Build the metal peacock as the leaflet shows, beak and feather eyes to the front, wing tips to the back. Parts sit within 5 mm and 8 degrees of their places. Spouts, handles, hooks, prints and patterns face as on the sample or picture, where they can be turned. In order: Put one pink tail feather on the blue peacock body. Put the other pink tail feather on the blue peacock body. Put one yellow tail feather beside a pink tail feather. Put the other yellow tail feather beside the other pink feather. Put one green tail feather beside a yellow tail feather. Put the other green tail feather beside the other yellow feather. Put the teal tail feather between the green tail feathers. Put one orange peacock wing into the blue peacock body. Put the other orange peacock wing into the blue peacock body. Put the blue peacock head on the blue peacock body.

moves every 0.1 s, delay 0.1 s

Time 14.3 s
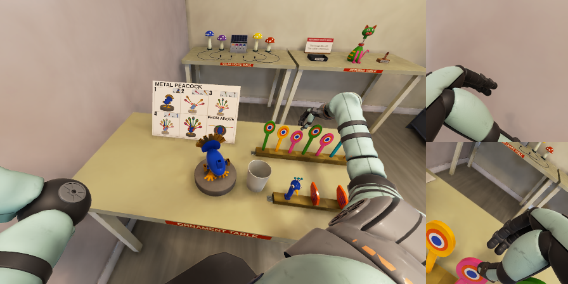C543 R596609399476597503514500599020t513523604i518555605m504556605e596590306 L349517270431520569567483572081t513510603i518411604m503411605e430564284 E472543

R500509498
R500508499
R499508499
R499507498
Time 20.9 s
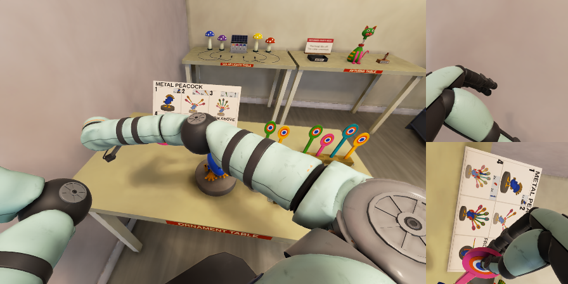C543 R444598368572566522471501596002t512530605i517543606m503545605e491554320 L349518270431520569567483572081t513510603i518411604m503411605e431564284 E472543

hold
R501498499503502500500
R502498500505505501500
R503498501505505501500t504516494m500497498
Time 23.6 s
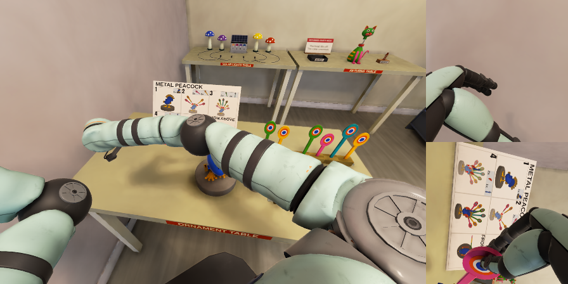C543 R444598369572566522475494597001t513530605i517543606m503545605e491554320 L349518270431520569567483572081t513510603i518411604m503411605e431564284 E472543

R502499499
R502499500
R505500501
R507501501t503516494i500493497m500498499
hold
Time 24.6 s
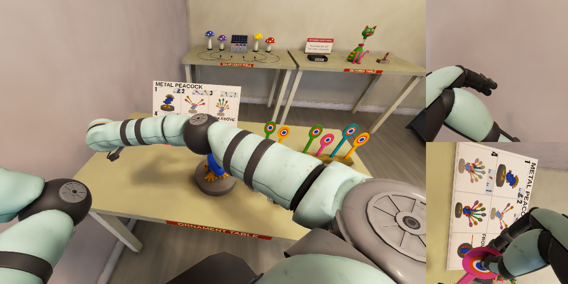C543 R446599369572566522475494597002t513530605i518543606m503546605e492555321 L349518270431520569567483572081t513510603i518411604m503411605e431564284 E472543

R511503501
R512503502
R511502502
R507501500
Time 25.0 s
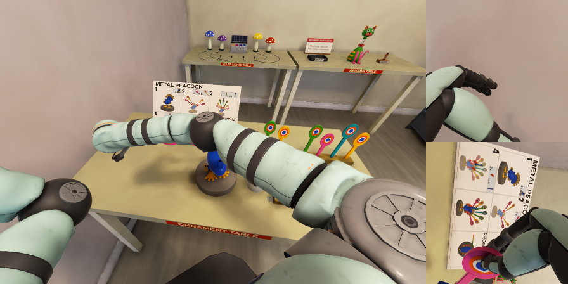C543 R450601371571566522475494597002t513530605i518543606m503546605e496556325 L349518270431520569567483572081t513510603i518411604m503411605e431564284 E472543

hold
hold
hold
hold
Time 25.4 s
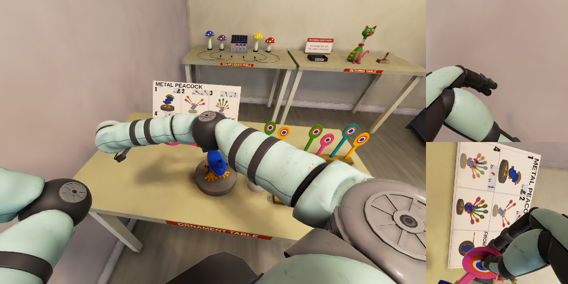C543 R450601370572566522475494597002t513530605i518543606m503546605e496556325 L349518270431520569567483572081t513510603i518411604m503411605e431564285 E472543

hold
R502498500
hold
R501498499
hold
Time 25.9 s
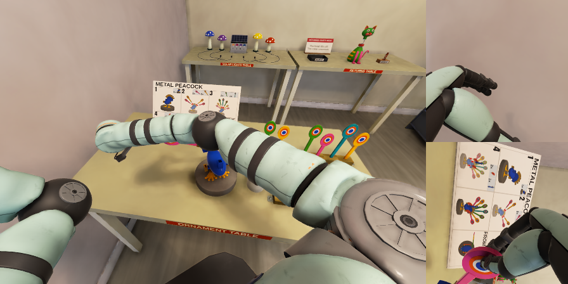C543 R450601371572566522475495597002t513530605i518543606m503546605e496556325 L349518270431520569567483572081t513510603i518411604m503411605e431564284 E472543

hold
Rt502512496i499495498
Rt501504499i500498500m500499500
Rt500499500i500501500m500501500
Rt500499500i500502501m500502500
Rt500499500i500503501m500502500
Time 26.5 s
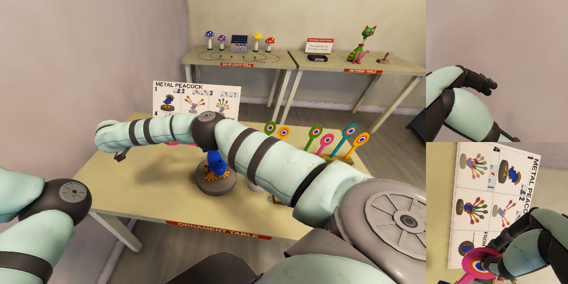C543 R450601371572566522475494597004t512529605i518543606m503546605e496556325 L349518270431520569567483572081t513510603i518411604m503411605e431564284 E472543

Rt501499500i500504501m500503500
Rt501495499i500508500m500506500
Ri500511500m500506500
Rt500497500i500511500
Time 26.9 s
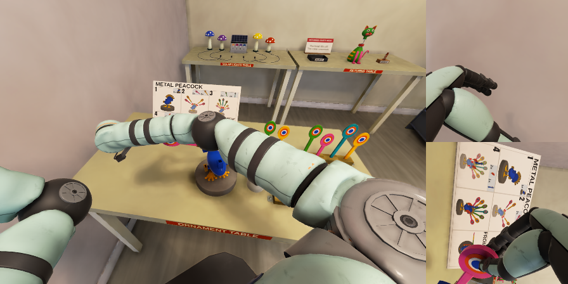C543 R450601371572566522475494597009t513526605i518547607m503550605e496556325 L349518270431520569567483572081t513510603i518411604m503411605e431564284 E472543

Rt499500500i500504499
R500498498t500499500i500501499m501502500
R494494496
R488489494i500501500m500502500
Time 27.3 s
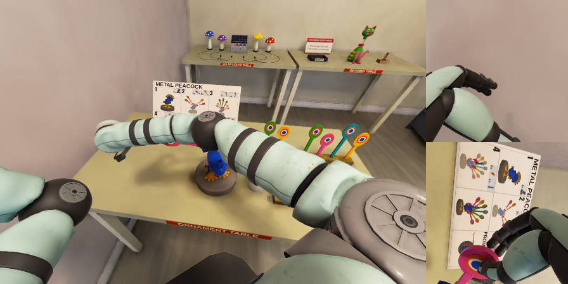C543 R449601371572566522475494597018t513524604i518555606m503554605e496556324 L349518270431520569567483572081t513510603i518411604m503411605e431564284 E472543

R491479494500500501500i500501500m500501500
R501472496500501502500
R523475501499502503500e526482523
R544481505499503504500e546481535
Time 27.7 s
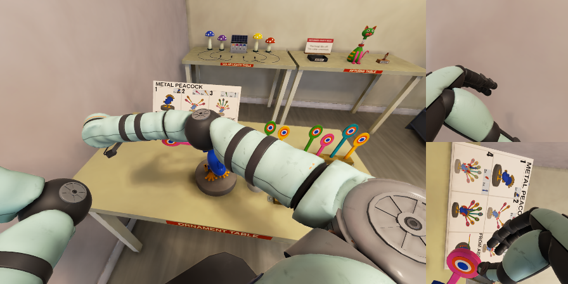C543 R446594369571567521476494597021t513523604i518556606m503556605e494552323 L349518270431520569567483572081t513510603i518411604m503411605e431564285 E472543

R555486507499503504500e552477534
R558491508499504504500e550474525
R557491507499504504500e550475519
R556498505499504503500e551488515
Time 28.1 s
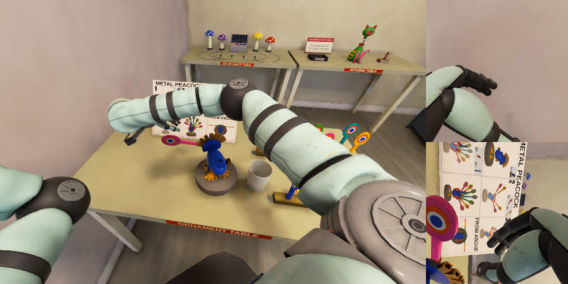C543 R466587372567572519480493598021t513523604i518556606m503556605e515540336 L349516270431519569567483572081t513510603i518411604m503411605e430563284 E472543

R554496506499504503500e551492511
R554498506499504503500e553498508
R555500507499504504500e554501504
R556499507499504504500
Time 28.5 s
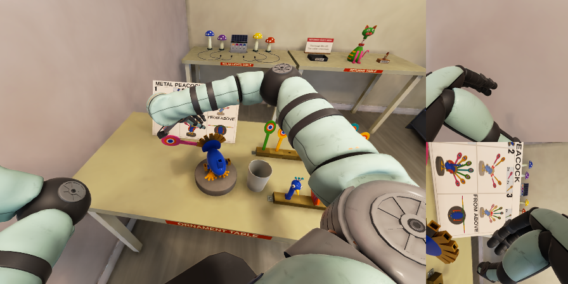C543 R493587375563576515485493599021t513523604i518556606m503556605e545537342 L349518270431520569567483572081t513510603i518411604m503411605e431564284 E472543

R556502506498504503500
R554499507499503503500
R553500507499503503500
R553501506499504503500e549506484
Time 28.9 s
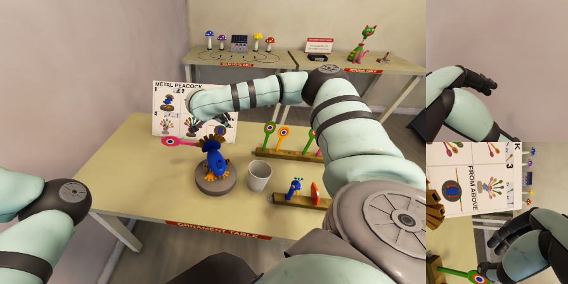C543 R513588378559580511490494599021t513523604i518556606m503556605e562537340 L349517270431520569567483572081t513510603i518411604m503411605e430564284 E472543

R553501506500504503500
R553501506500503503500
R552501506499503504500
R553502506499503504500
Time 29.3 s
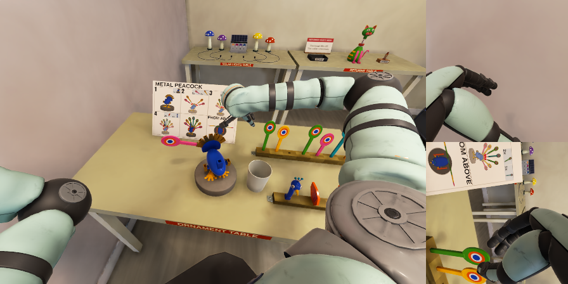C543 R537589382555583507495495600021t513523604i518556606m503556605e583537331 L349517270431520569567483572081t513510603i518411604m503411605e430564284 E472543

R553502506500503503500
R552502506500503503500
R552502506499503504500
R552503506499503504500
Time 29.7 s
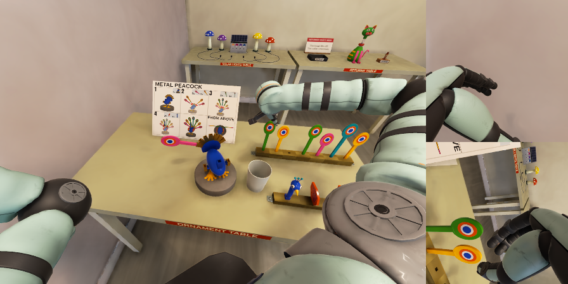C543 R560591385551586504500496600021t513523604i518556606m503556605e597533319 L349517270431520569567483572081t513510603i518411604m503411605e430564284 E472543

R552503506500503504500
R552504506500503504500
R552504506500503504500
R551505506500503504500
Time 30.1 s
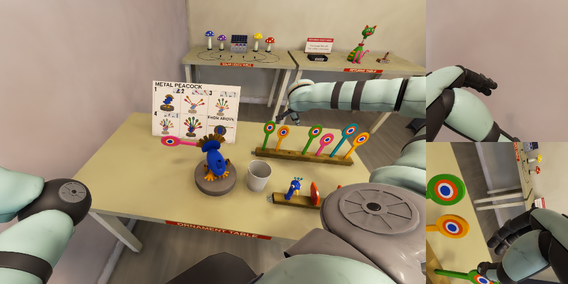C543 R583593388546589501504497600021t513523604i518556606m503556605e605529308 L349517270431520569567483572081t513510603i518411604m503411605e430564284 E472543

R552506506500503503500
R552508506500503503500
R551510506500503504500
R550512505500503504500
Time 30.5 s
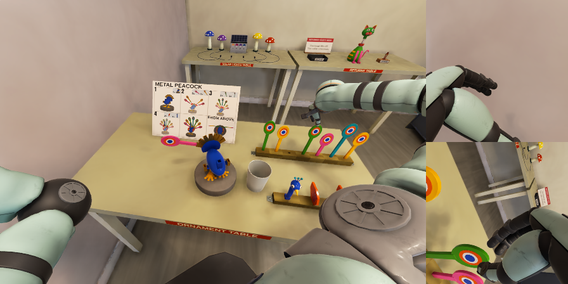C543 R609598392540592497510499600021t513523604i518556606m503556605e607528304 L349517270431520569567483572081t513510603i518411604m503411605e430564285 E472543

R546519505500503504500
R539525504500503503500
R525529502500502502500
R511530500
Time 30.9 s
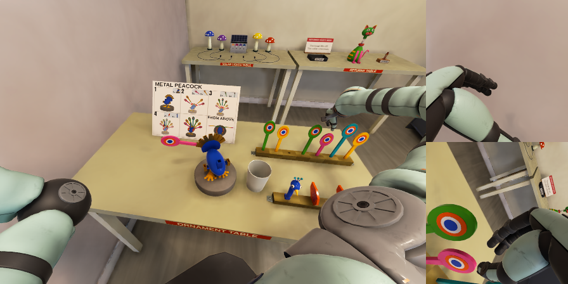C543 R626606394535594495514500599021t513523604i518556606m503556605e606532307 L349517270431520569567483572081t513510603i518411604m503411605e429564285 E472543

R502526499
R499519498
R498509498
R498501498
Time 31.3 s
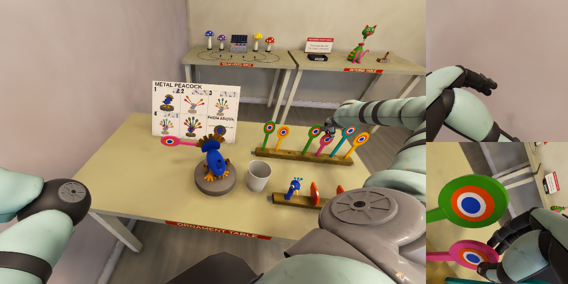C543 R630618395534594495514500599021t513523604i518556606m503556605e605538311 L348517270431520569567483572081t513510603i518411604m503411605e429564284 E472543

hold
hold
hold
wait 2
R497498498
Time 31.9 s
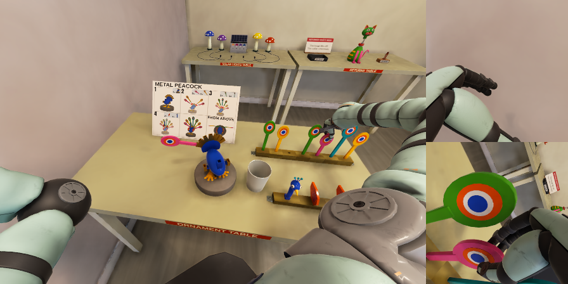C543 R629618395534594495514500599021t513523604i518556606m503556605e605538311 L349517270431520569567483572081t513510603i518411604m503411605e429564284 E472543

hold
hold
hold
Rt500504500i500495500m500496500
Rt500505500i500494500m500495500
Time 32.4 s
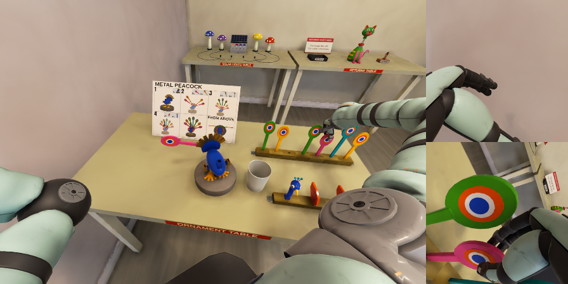C543 R629618395534594495514500599021t513523604i518556606m503556605e605538311 L349517270431520569567483572081t513510603i518411604m503411605e429564284 E472543

Ri500494500m500495500
Rt500504500i500494500m500495500
Rt500504500i500494500m500495500
Rt500504500i500493500m500495500
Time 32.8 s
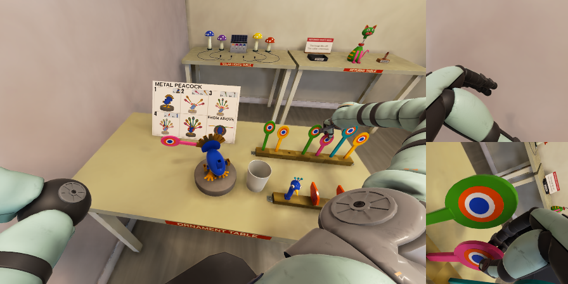C543 R629619395534594495514500599008t513528604i518548606m504549605e605538311 L349517270431520569567483572081t513510603i518411604m503411605e429564284 E472543

Rt500504500i500494499m500495500
Rt500499500i500498499m500495500
Rt500504498i499495498m500499499
Rt501510496i499493497m500499498
